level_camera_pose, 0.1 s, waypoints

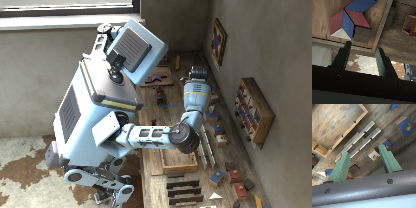R 219 960 1028, 7 100 7, 40 -9 91, 58. L -28 1097 1528, 0 100 -1, 12 -1 -99, 49. Base. Camera 1211, 1 68 74, 100 -2 0
R555740507507600507540491591058 L493774632500600499512499401049 B500500500

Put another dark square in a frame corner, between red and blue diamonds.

R570750489512599510578484560058 L493774632499600499512499401049
